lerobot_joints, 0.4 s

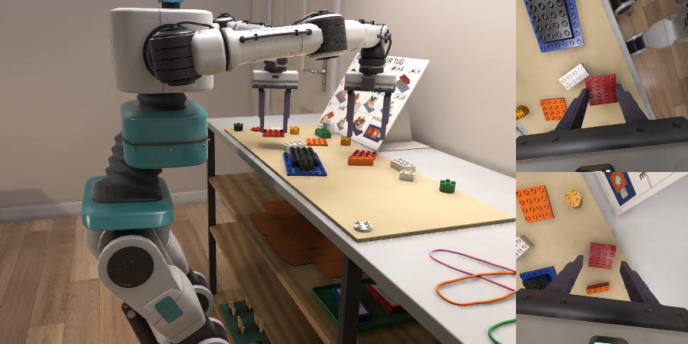R joints 97 -1 -98 44 101 -89 -8, 586 -21 933, 0 0 -100, 79 -61 0, 77. L joints 101 42 -96 120 98 -87 -30, 374 145 926, -1 0 -100, -95 30 1, 56. Torso joints 330. Base. Camera -67 -1140 1204, 28 91 -29, 96 -29 1
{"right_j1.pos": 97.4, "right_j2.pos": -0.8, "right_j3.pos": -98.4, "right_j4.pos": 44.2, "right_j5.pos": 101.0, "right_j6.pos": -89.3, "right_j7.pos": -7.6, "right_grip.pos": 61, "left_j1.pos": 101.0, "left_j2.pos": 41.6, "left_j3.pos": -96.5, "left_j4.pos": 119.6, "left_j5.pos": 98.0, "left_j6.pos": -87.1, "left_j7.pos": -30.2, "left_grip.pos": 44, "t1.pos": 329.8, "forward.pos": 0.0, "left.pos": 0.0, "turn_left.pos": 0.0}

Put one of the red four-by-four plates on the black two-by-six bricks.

{"right_j1.pos": 97.3, "right_j2.pos": -0.8, "right_j3.pos": -98.4, "right_j4.pos": 44.2, "right_j5.pos": 101.0, "right_j6.pos": -89.3, "right_j7.pos": -7.6, "right_grip.pos": 61, "left_j1.pos": 100.6, "left_j2.pos": 19.7, "left_j3.pos": -94.5, "left_j4.pos": 104.6, "left_j5.pos": 99.4, "left_j6.pos": -86.7, "left_j7.pos": -22.7, "left_grip.pos": 36, "t1.pos": 330.2, "forward.pos": -0.1, "left.pos": 0.0, "turn_left.pos": 0.0}
